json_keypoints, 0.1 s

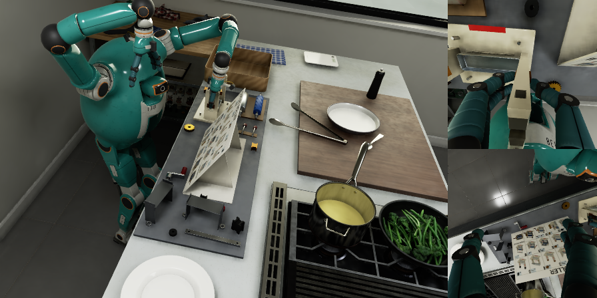R 277 -265 405, 0 0 -100, 0 100 0, 126, tips 0 -75 146, 12 74 147, -12 74 147. L 364 129 116, -13 1 -99, 26 -96 -5, 20, tips 0 19 145, 12 -18 146, -12 -18 146. Base. Camera 1018 -1273 1078, -29 73 -62, 89 45 10
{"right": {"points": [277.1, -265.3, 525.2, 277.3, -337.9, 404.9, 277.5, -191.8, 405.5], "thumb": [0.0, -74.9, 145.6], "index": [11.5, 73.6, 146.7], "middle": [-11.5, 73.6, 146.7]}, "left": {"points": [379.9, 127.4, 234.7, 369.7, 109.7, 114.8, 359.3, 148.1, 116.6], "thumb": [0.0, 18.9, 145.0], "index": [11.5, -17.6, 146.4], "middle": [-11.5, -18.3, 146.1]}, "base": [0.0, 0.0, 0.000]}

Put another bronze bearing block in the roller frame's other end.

{"right": {"points": [277.3, -265.5, 525.1, 277.5, -338.0, 404.8, 277.7, -191.9, 405.4]}, "left": {"points": [379.8, 127.6, 221.7, 367.8, 116.8, 102.1, 361.3, 141.0, 103.2], "thumb": [0.0, 3.0, 138.7], "index": [11.5, -3.9, 141.7], "middle": [-11.5, -6.3, 141.8]}, "base": [-0.1, 0.0, 0.000]}
